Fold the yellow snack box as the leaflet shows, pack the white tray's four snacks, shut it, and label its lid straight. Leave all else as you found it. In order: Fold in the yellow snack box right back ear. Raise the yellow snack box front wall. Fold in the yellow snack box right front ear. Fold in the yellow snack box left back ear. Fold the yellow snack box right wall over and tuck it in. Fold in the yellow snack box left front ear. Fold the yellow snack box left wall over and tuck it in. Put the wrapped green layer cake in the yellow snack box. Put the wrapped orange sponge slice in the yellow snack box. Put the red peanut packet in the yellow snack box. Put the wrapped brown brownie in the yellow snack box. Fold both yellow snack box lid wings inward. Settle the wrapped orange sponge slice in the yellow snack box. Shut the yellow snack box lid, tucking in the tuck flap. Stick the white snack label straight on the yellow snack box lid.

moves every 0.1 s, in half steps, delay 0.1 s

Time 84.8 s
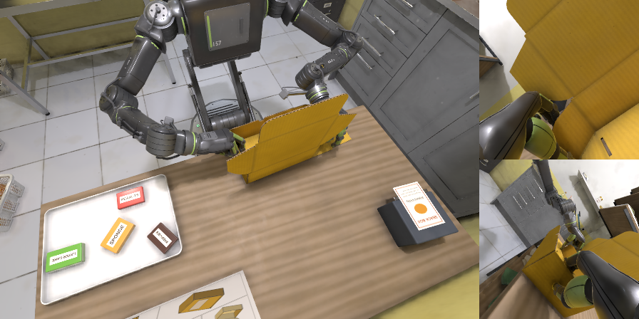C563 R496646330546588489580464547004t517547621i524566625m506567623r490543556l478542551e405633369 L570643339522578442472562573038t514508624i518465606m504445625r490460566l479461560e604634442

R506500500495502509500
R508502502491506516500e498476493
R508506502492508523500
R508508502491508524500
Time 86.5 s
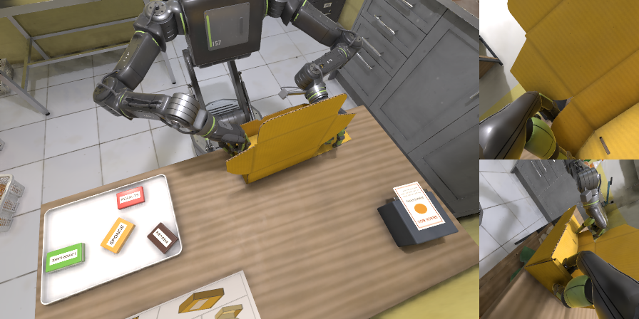C563 R496646331511595470592502539003t516546622i523565625m506565623r490544556l478542551e409623365 L569643339522578441472562573047t513506625i521454615m504436625r490460566l479461560e604634442

Li500485506
Rt504532480 Li503485506m500499500
Li505490504
Li506490503
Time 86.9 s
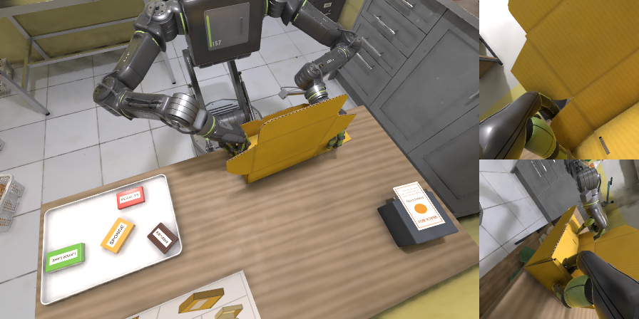C563 R496646331511595470592502539003t516546622i523565625m506565623r490543556l478542551e409623365 L569643339522578442471562573056t513506625i523437624m504433626r490460566l479461560e604634442

Li507489502
Li508490502
Li506495501
Li501502500
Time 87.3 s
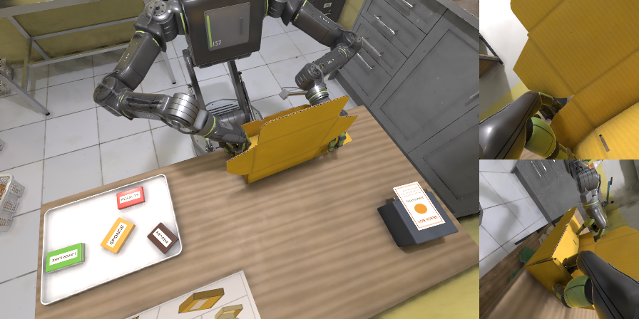C563 R497646331511595470592502539003t516547622i523565625m506565623r490544556l478542551e409623365 L570643339522578441471562573058t514503626i530428627m504433626r490460566l479461560e604634442

L504522495i498505499
L502504499499500498500
L504490501502502501500
L512488501506512502500i500501500
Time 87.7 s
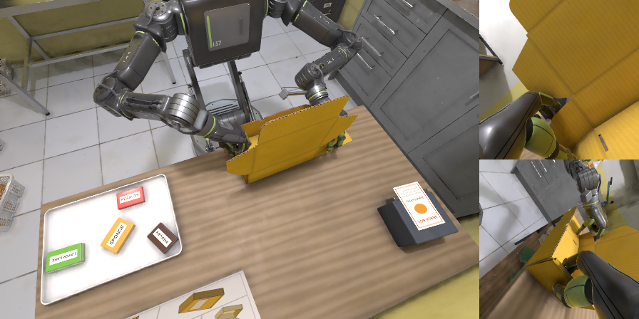C563 R497646331511595470592502539003t516547622i523565625m506565623r490544556l478542551e409623365 L570643339521579442471561573056t513504625i529433626m504433626r490460566l479461560e604634442

Rt505530482i498482494m500489496 L518492503510520501500i500502500
L518498503514524502500i500502499
L516500502514524502500
hold
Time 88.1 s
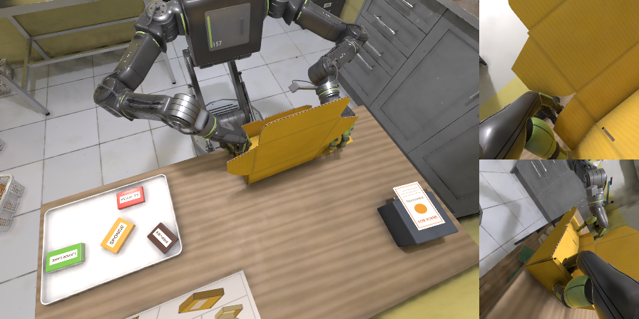C563 R497646331511595470592502539003t516546622i524565625m506565623r490544556l478542551e409622365 L573642340512584447482554582059t514508624i528435625m504433626r490460566l479461560e607630446

hold
hold
R500500500500500500500
hold
hold
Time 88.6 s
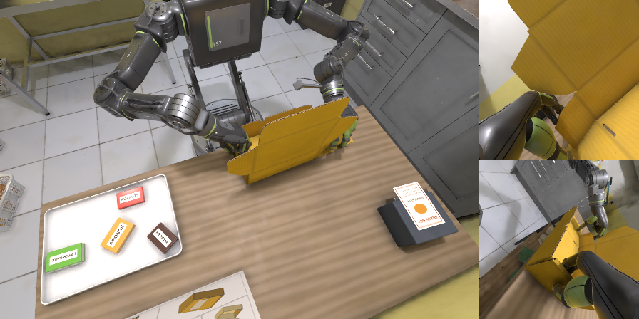C563 R497645331511595470592501539003t516546622i524565625m506565623r490543556l478542551e409622365 L573643340510585448485553583059t514508624i528435625m504433626r490460566l479461560e609628448

hold
hold
R495510505499500504500 L508500502506512500500
R492518506500500506500 L513500504512522501500
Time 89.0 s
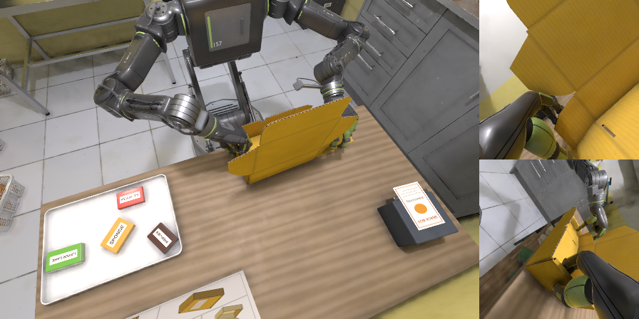C563 R498646330511595470592501539003t516547622i524565625m506565623r490543556l478542551e409623365 L573643340509585449486552584059t514508624i528435625m504433626r490460566l479461560e609627449

R494518507 L515500504513524504500
R495518505501500504500 L514500502513524504500
hold
L502496501502506501500
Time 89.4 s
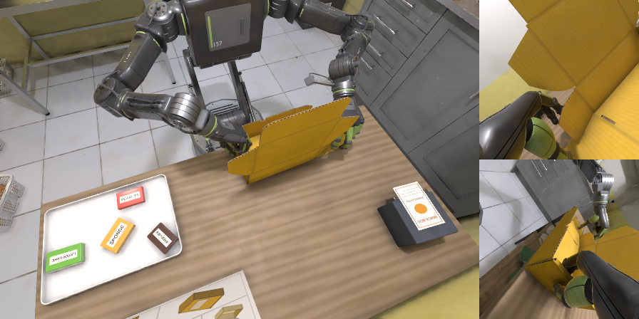C563 R497646331510595469592502539003t516547622i523565625m506565623r490544556l478542551e408622365 L577643341500590456500544590059t514508624i528435625m504433626r490460566l479461560e611622451

hold
hold
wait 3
L496498501
hold
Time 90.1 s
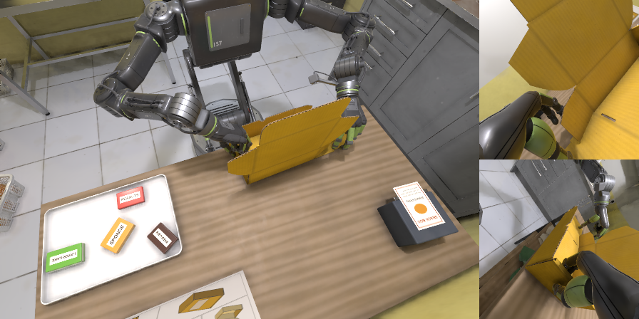C563 R497646331510595469592502539003t516547622i523565625m506565623r490544556l478542551e408623365 L577643341499590456501544590059t514508624i528435625m504433626r490460566l479461560e611622452

hold
hold
L498502516507512498500t501488500i495490501m502492500
L495504532513526497500
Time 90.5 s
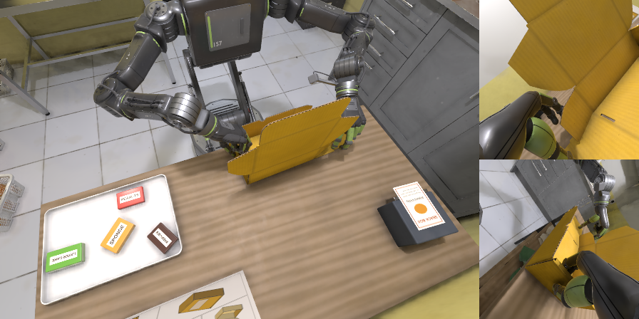C563 R497646331511595470592502539003t516547622i523565625m506565623r490544556l478542551e408623365 L576643341499590457502543590059t514508624i528435625m504432626r490460566l479461560e611622452

L487498540515526500500t501490500
L473496542516520501500t500491500
L456494539515504498500t500488500e502482501
L440492529513490497500t500489500e495486480
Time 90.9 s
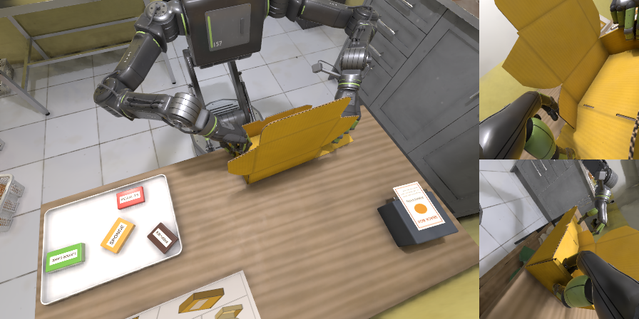C563 R497646331510595470592502539003t516547622i523565625m506565623r490544556l478542551e408623365 L573644350494595468517533593054t515493625i523424626m506425626r490460566l479461560e613619456

L430490511511478499500t500498499i500503499m500502499e484490452
L428490496506470500500t501488498i500508498m500507498r500499498l500500498e475494433
L432490485502466499500t501479496i499512498m500511497r500500497e468496422
L437494474501464498500i500509499r500500497l501500497e459500416
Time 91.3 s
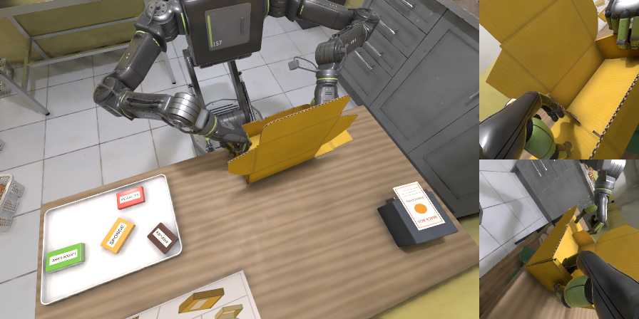C563 R497646331510595469592502539003t516547622i523565625m506565623r490544556l478542551e408622365 L558643352499597474501526597037t515481624i523430624m506429624r490460565l479461559e610616447

L445496459496466499500t499505502i501492502m500494502r500500502l500500501e450500413
L452498451492468498500t499513503i502486502r500500502e446498418
L466500451492474498500i501485501e450502434
L483492464494482498500i501490500m500497500
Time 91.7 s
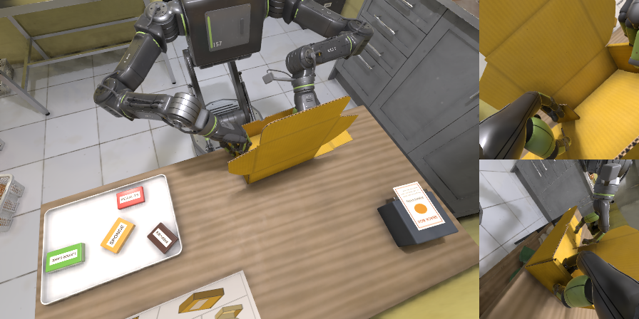C563 R497646331511595470592502539003t516547622i523565625m506565623r490544556l478542551e409622365 L547642342507596472475529592040t515480625i524424626m506426625r490460566l478461559e597616426

L502470507504488501500i500496500m500498500
L517442551513490504500i500503500
L528434568517484507500i500505500
L532442571517478507500
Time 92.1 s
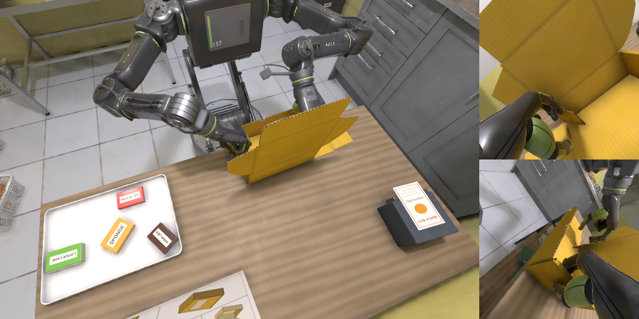C563 R497646331511595470592502539003t516547622i523565625m506565623r490544556l478542551e408622365 L549634348507597478467523591044t515482625i524422625m506425625r490460566l478461559e597613425

R495518503 L536466579513478504500
L543490589510478503500e536486550
L543512585507478504500e535492553
L536530571509480505500e530492550
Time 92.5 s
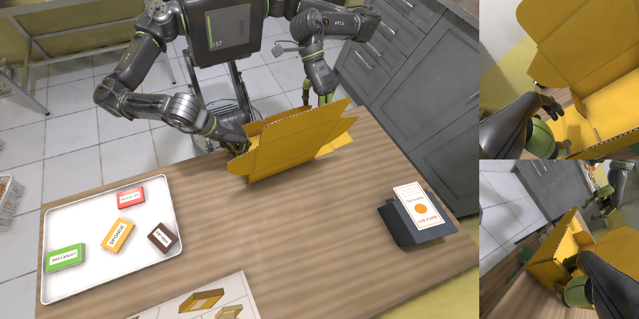C563 R497646331511595469592502539003t516547622i523565625m506565623r490544556l478542551e408622365 L557629365507599487451515586042t515482625i524425625m506425625r490460566l478461559e602608433

L525548538511482505500e518502530
L515560506512486508500
L514546471509492505500
L518520445506496502500
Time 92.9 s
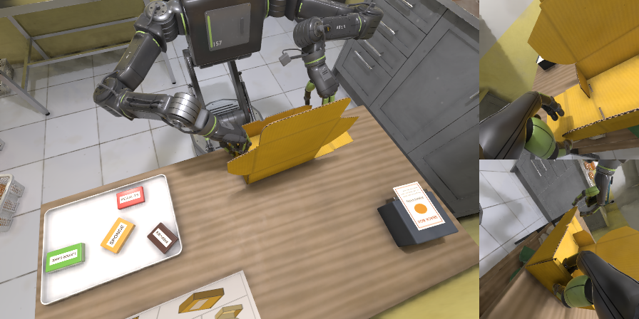C563 R497646331511595470592502539003t516547622i523565625m506565623r490544556l478542551e408622365 L563640371503600495441506580042t515482625i524425625m506425625r490460566l478461559e606609439

L511502432
L497494431502500501500
L477490433505502505500
L459492440508506508500t501498500
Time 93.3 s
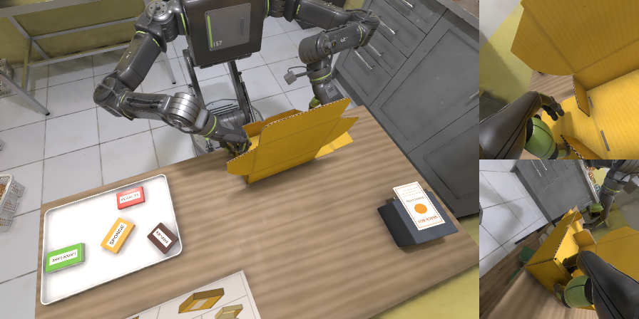C563 R497646331510595469592502539003t516547622i523565625m506565623r490544556l478542551e408622365 L563641356502600498440503580044t514483625i524425625m506425625r490460566l478461559e602610432

Re500504500 L444494455510514509500e460488451
L434498469512522508500t502498500e463488461
L430502484514526508500
L428504496514526508500t502499499
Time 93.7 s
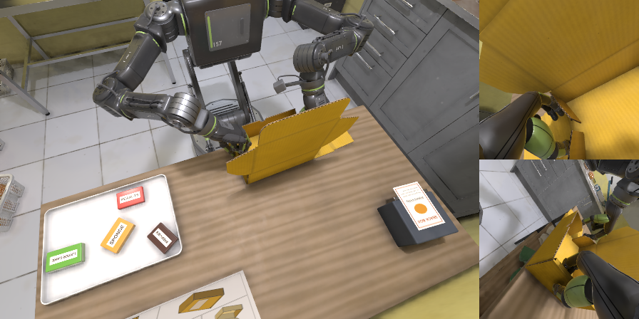C563 R497646331510595470592502539003t516547622i523565625m506565623r490544556l478542551e408622365 L549640348495599509453490588041t514481625i524425625m506425625r490460566l478461559e591608420

L439506510512520508500
L453506518510512507500
L475502516507504504500t501501500i499500500
hold
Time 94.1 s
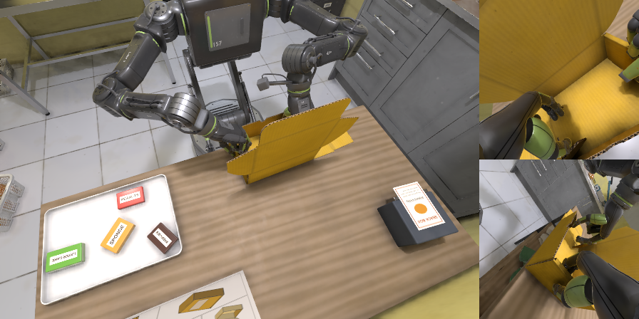C563 R497646331511595470592502539003t516547622i523565625m506565623r490544556l478542551e408622365 L539642350493598518463481591040t516480624i524425625m506425625r490460566l478461559e587609416

Lt500502501
Rt506531481
Lt500502501i501500500
Lt500502500
Lt500502500
L502500501
Lm501500500
Lt499502500
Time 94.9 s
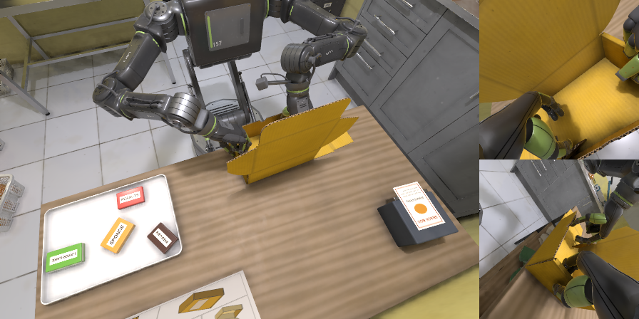C563 R497646331511595470592502539003t516547622i523565625m506565623r490544556l478542551e408622365 L539642351492598518462480591042t516481624i524425625m506425625r490460566l478461559e587609416

hold
hold
L523472498480500490500t499514500i500488500m500487500
L549446497459500482500t499526499i500479500m500475499
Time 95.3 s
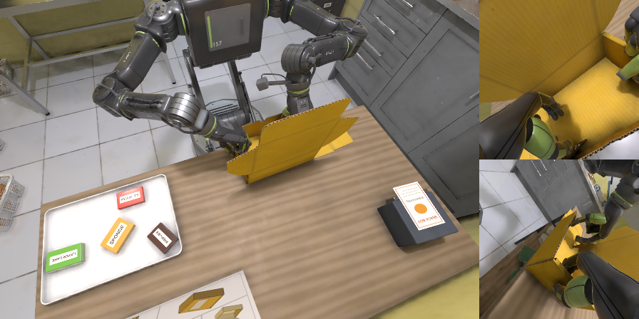C563 R497646331511595470592502539003t516547622i523565625m506565623r490544556l478542551e408622365 L539642351492598518462480591043t516482624i524425625m507425625r490460566l478461559e587609416

L564436510457494482500t500528498m499479500
L568444525464486481500t500521496i499488499m499491499
R494518507 L566468546468478481500t500511497i500497499e545492554
R493518510 L561496565470472481500t500495501m500502500e541498555
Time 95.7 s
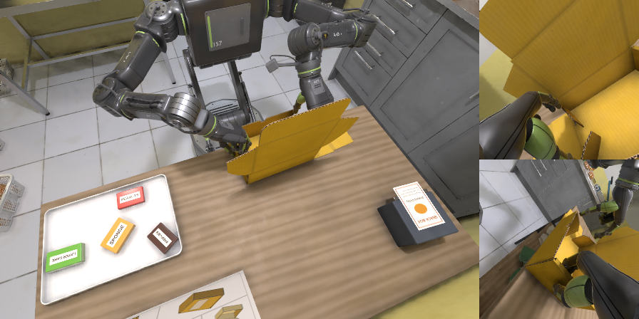C563 R497646331511595469592502539003t516547622i523565625m506565623r490544556l478542551e408622365 L552630351506599489457512589092t515510623i524404625m506402625r490460566l478461559e597605426

R493518510 L556512574471470479500t500490502i500501500
R493518510 L553522577472470480500
R492518512 L552532573475470478500t500495501
R492518512 L552540567477470477500
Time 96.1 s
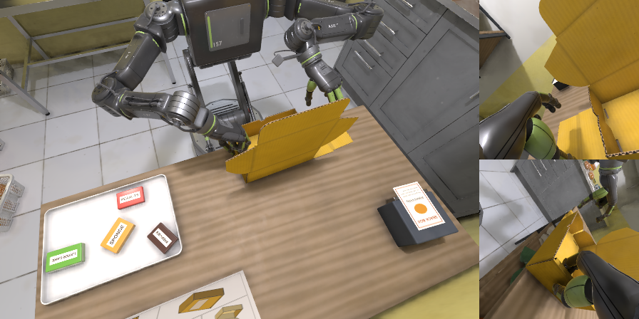C563 R496646332510595469592502539003t516547622i523565625m506565623r490544556l478542551e407622366 L566631365524592470443538573085t515504624i524404625m506404625r490460566l478461559e605607437

L542538551483476481500e514520525
L531532536487482486500e508490515
L525528528491486487500e499444502
L524522525491488487500e491418493
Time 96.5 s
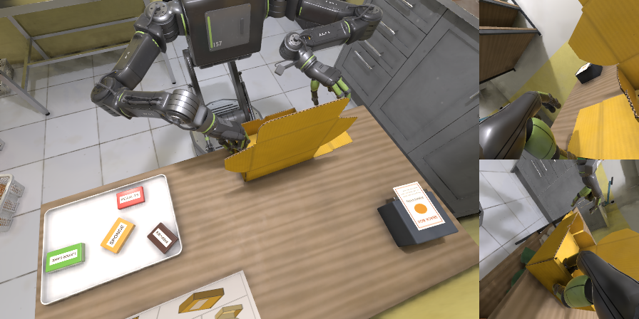C563 R496646333510595469592502539003t516547622i523565625m506565623r490544556l478542551e406623366 L576639376541583462438556555083t515503624i524404625m506404625r490460566l478461559e608610443

L516512517494492492500e491444493
Le497480497
L499500502502498501500
hold
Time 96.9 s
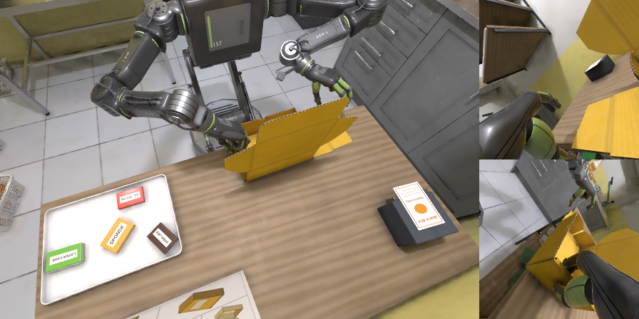C563 R496646333510595469592502539003t516547622i523565625m506565623r490544556l478542551e406622366 L580642380548579461438562548083t515502624i524404625m506404625r490460566l478461559e607599442

hold
R495518505501496504500 L499510502
R495518505501494504500 L499522504500502500500
R495518505503494505500 L499526504
